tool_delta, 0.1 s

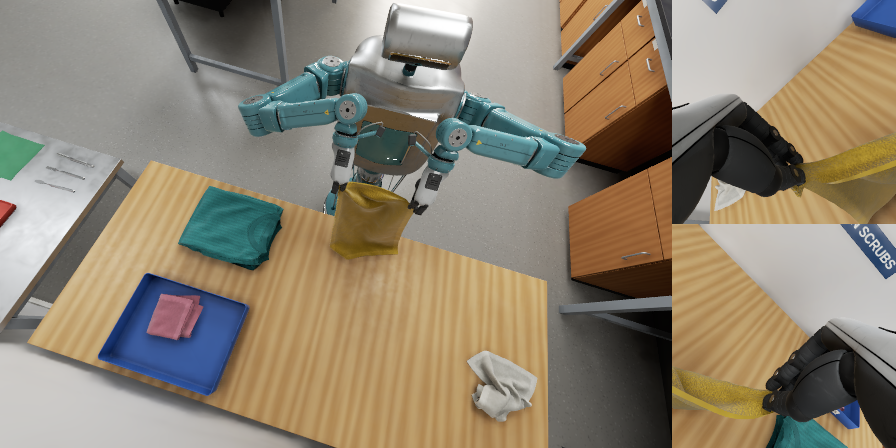R 65 685 385, 1 100 0, -24 0 -97, 2, tips 15 34 125, 21 50 125, 4 51 126. L 279 685 331, 1 100 0, 24 0 97, 0, tips 16 -35 125, 22 -50 125, 5 -48 126. Base. Camera 1887, 7 93 36, 100 -7 0

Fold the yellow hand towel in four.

R501500500500500500498t502517495i499488495m501495497 L499500500500500500500t501482494i497509497m500504497 B493463487
